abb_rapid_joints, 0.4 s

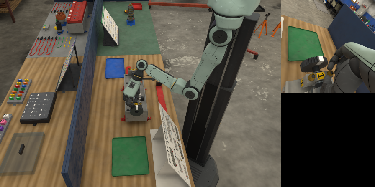R joints 80 5 104 37 -99 -68, 274 -379 183, 1 2 -100, 100 -4 1, 6, tips 23 38 129, 26 75 129, 8 52 90, -13 49 80. Torso joints 838. Base. Camera 1146 244 1247, -62 -40 -67, -56 83 2
MoveAbsJ [80.4,5.2,104.4,37.3,-99.4,-67.9], vmax, fine, tool0;
g_MoveTo 6.3;
Set_thumb [22.7,38.1,128.6];
Set_index [25.6,75.0,129.2];
Set_middle [7.5,52.1,89.6];
Set_ring [-13.3,48.7,79.5];
Set_torso [837.9];
Set_base [0.0,0.0,0.0];

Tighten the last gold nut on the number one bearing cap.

MoveAbsJ [79.0,7.3,102.5,37.9,-102.3,-73.6], vmax, fine, tool0;
g_MoveTo 6.4;
Set_thumb [22.6,38.0,128.5];
Set_index [23.4,75.0,130.8];
Set_middle [7.4,52.2,89.0];
Set_ring [-13.3,48.6,78.8];
Set_base [-0.1,0.0,-0.2];
